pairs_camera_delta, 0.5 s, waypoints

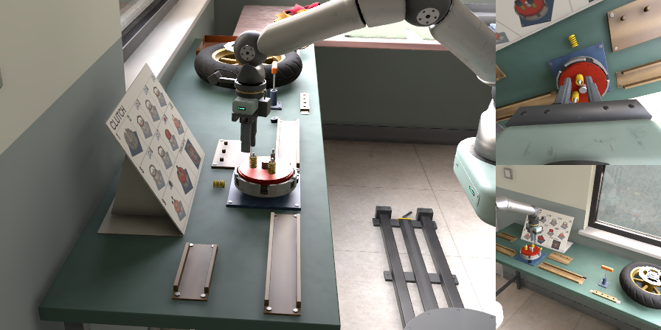R 1 -48 1405, -3 90 44, 31 -41 86, 28. Base. Camera 700, 2 -90 -44

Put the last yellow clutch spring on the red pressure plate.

position x=-57 y=+30 z=+30 rotation rx=+1.8 ry=-17.2 rz=-1.1 | base forward=+0 left=+0 turn_left=+0.0
